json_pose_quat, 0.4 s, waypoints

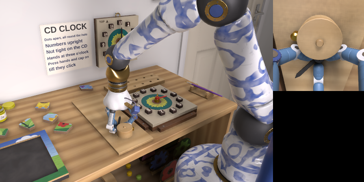R 395 218 8, 1 1 -100, 44 90 1, 19, tips 0 -17 133, 15 9 133, -15 9 133. Base. Camera -166 559 489, 71 -53 -46, -58 -81 3
{"arm": {"position": [0.395, 0.218, 0.008], "rotation": [0.002, 0.227, 0.974, 0.004], "gripper": 0.019, "thumb": [0.000, -0.017, 0.133], "index": [0.015, 0.009, 0.133], "middle": [-0.015, 0.009, 0.133]}, "base": [0.000, 0.000, 0.000]}

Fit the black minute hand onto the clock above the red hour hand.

{"arm": {"position": [0.395, 0.218, 0.006], "rotation": [0.002, 0.227, 0.974, 0.003], "gripper": 0.000, "thumb": [0.000, -0.014, 0.133], "index": [0.010, 0.005, 0.133], "middle": [-0.010, 0.006, 0.133]}}
